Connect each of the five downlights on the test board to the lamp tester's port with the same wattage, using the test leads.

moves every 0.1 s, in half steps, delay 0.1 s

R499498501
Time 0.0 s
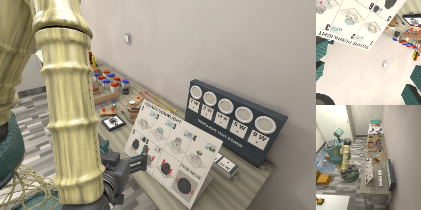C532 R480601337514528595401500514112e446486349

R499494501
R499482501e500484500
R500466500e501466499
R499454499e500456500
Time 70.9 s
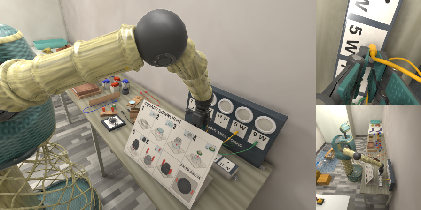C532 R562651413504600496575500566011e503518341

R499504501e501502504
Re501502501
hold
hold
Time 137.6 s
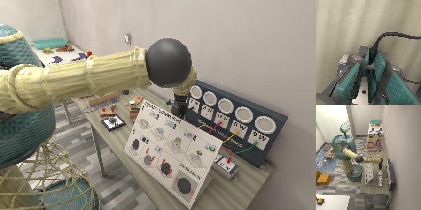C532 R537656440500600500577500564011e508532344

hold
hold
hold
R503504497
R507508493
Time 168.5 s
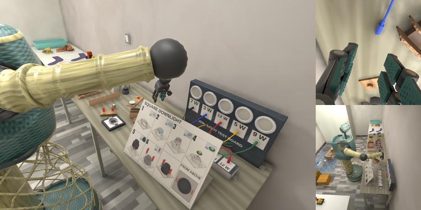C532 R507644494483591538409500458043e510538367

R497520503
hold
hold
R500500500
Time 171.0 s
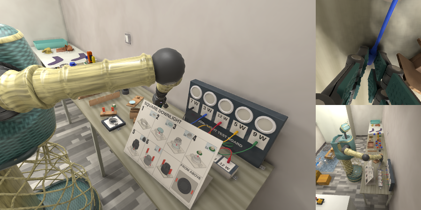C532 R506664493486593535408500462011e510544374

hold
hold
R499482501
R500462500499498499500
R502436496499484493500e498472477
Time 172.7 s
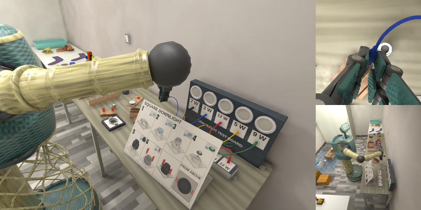C532 R518630470492598518549520415011e509536346

R539510431496408481500e499516455
R536514433495408483500e499516458
R536518436495408486500e498516463
R533526439493408487500e498518466
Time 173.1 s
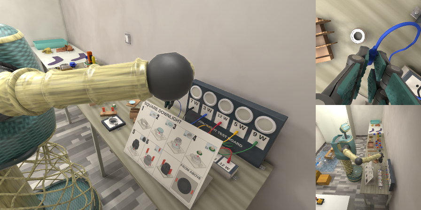C532 R526633455496599511594508467011e509539336

R530532444495408489500e499520476
R524544456493410490500e501522483
R518552467493418493500e503524494
R514560474495430494500e504526502
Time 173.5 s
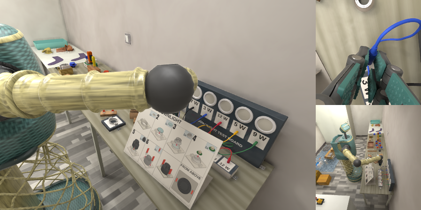C532 R533641443498600504594500533011e509544332

R511558479496446496500e504524504
R509550483497466497500e504524504
R507536490499484499500
R504518496
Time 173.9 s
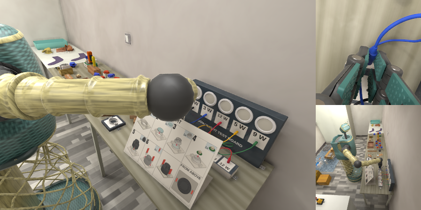C532 R535653439500600500577500564011e510549332

R499506499
hold
hold
hold
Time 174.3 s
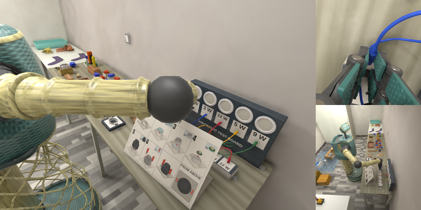C532 R536655439500600500577500564011e510549332

R503506497
R506508495
R507506490
R509502489
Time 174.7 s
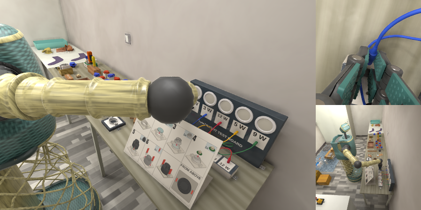C532 R537656437500600500577500564011e510550332

R507498490
R509494489
R512490486
R513490485
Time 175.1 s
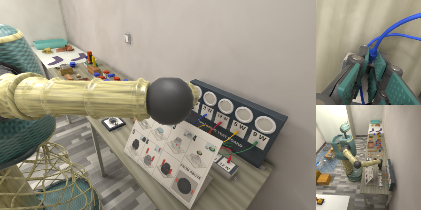C532 R537655436499600501577500564011e510549330

R513490485
R512492486
R512494486
R512492486
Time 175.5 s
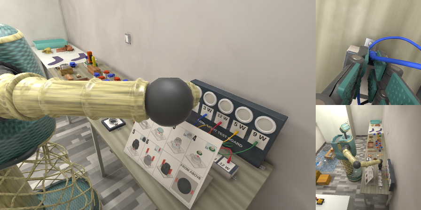C532 R540653434499600501577500564011e509549328

R509480489e497496491
R506460495e496488490
R504428499500500500500e492474483
R508408500501500501500e491470481
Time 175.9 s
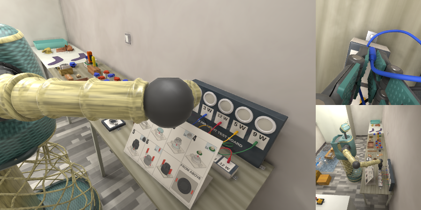C532 R541645432500600501577500564011e508546325

R537416501503500503500e493474490
R565438502503500503500e498486504
R565466502
R545488502500500500500
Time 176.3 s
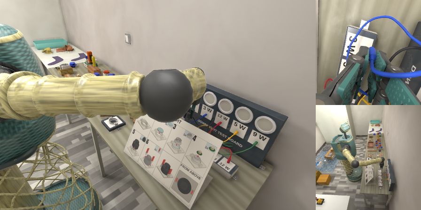C532 R552631432498600502577500564011e507542325

R521494499
R506496500501500499500
hold
hold
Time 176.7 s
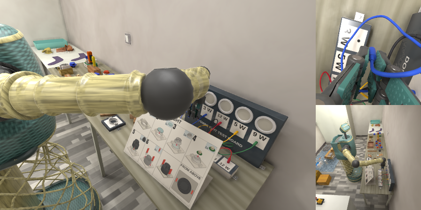C532 R555630432498600503577500564011e508542326

hold
hold
hold
hold
R496510498497500497500
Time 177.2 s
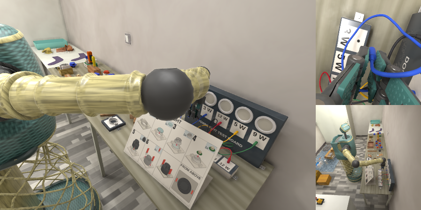C532 R555630432498600503577500564011e508542326

R494524497495500494500
R492540494490500493500
R490552490489500491500e505514511
R489556488492500494500
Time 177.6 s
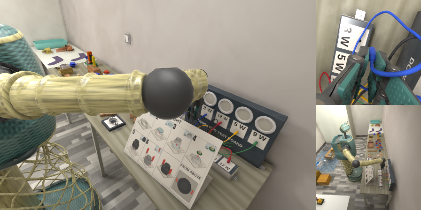C532 R554637431502600498577500564011e508543328

R489550488496500496500
R489538488497500497500
R490526490
R495512494
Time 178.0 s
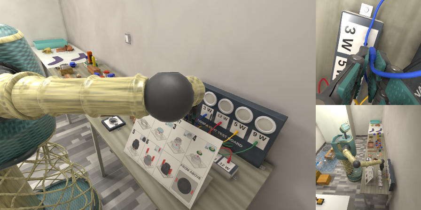C532 R552647428505600494577500564011e509546328

hold
hold
hold
R499500501
R497502500
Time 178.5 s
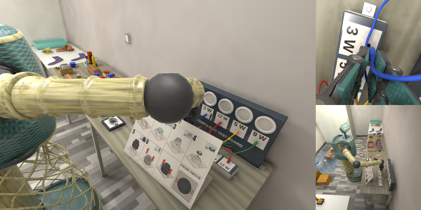C532 R551648428505600494577500564011e509546328

R493508496499498499500
R493514496
R497514497499500499500
R499512499
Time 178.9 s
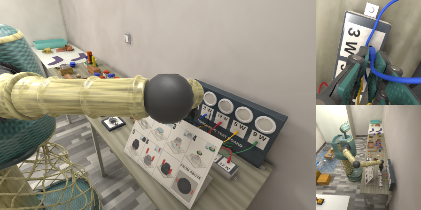C532 R551651427506600494576499565011e509546328

R499512499e501512499
R499510501
hold
hold
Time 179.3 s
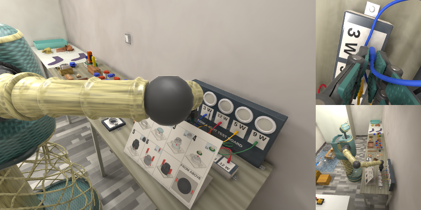C532 R550652427506600493576500565011e509548328

hold
R500504500
R500506500
R499510501
R499514501
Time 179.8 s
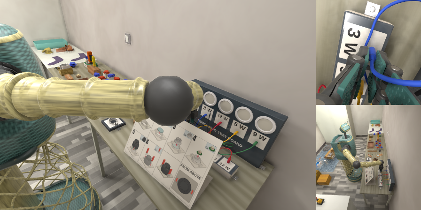C532 R550652427506600493576500565011e509548328

R497520500
R499522499
R499524499
R497526500499500501500
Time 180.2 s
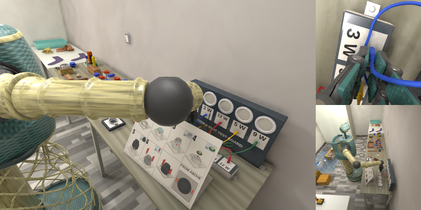C532 R550654427506600494576499565011e509548328

hold
hold
R499512499
R499498499
R499496499
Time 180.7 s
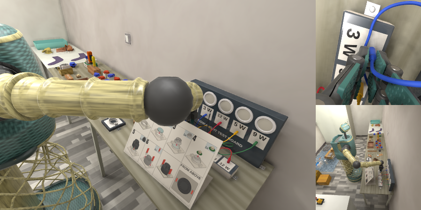C532 R550654427506600494576499565011e509548328

hold
hold
R497498500
hold
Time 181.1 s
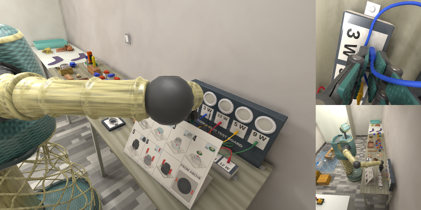C532 R550654427506600494576499565011e509548328

hold
hold
R499498499500500500515
hold
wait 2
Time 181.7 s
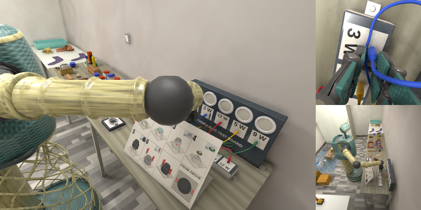C532 R550653426506600494576499565026e509547328

hold
R498498504
hold
hold
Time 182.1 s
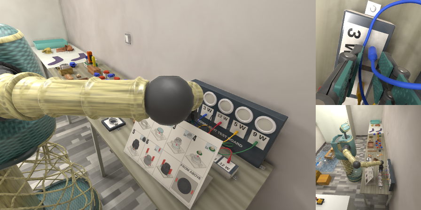C532 R550653427506600494576499565026e509547328

R499500499
R500494497
R502482496
R503466494
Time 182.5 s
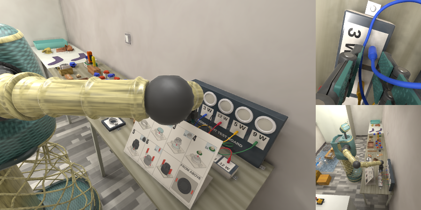C532 R551652426506600494576499565026e509547327

R503446494e493482484
R503428494e492476483
R502412496e491470484
R500402500e489464485
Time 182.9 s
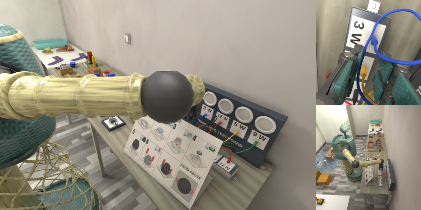C532 R552637425506600494576499565026e507541323

R499410501e490468490
R499426501e493476493
R500448500499500501500
R500470500
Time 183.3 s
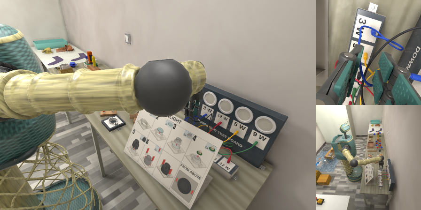C532 R551621425506600494576500565026e505536321

R500486500
hold
hold
hold
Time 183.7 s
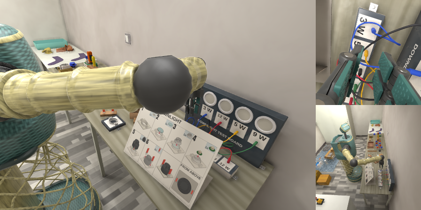C532 R552619425506600493576500565026e505535321

hold
hold
R497500503
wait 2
R499498501
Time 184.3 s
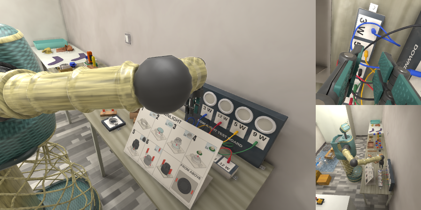C532 R551619425506600493576500565026e505535321

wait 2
R491500511501500499500
R484500524503500497504
R469498543506498495500
R453496561510498490504e504498516
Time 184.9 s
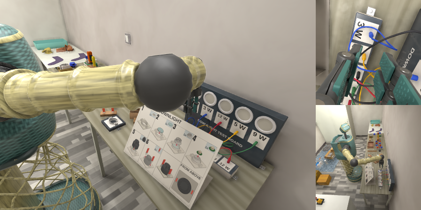C532 R548620430508600496576497565030e505534323

R433490568515500489500e502496514
R418486571517500489504e500488511
R406478563516498488500e498484510
R399474553516498488503e496480504
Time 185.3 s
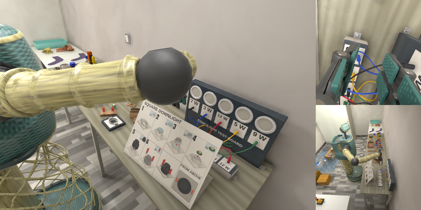C532 R531617445517598507575483564038e505531326

R395468543519500488500e493480498
R394464533519500488503e493480496
R402466524515498489500e494482497
R413470515512498492500e494484500
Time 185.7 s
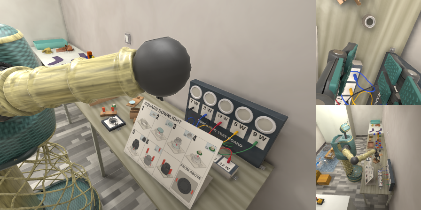C532 R509609453526594520572467562044e504527326

R436478511509500495500
R459482506506500497500
R480492502
R493498501
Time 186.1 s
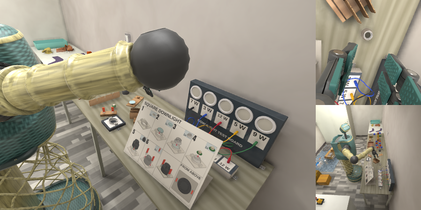C532 R499605454529593524570462560044e503524327

R499500501500500500500
hold
R500500500
hold
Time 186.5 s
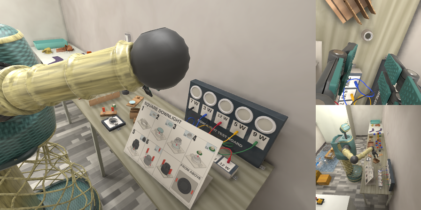C532 R498605455529593524570462560044e503524327

hold
hold
hold
hold
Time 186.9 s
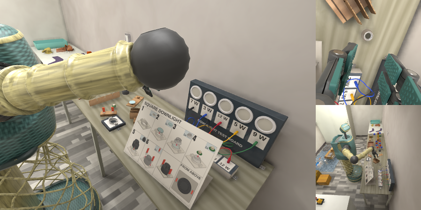C532 R499606454529593524571462560044e503524327

done
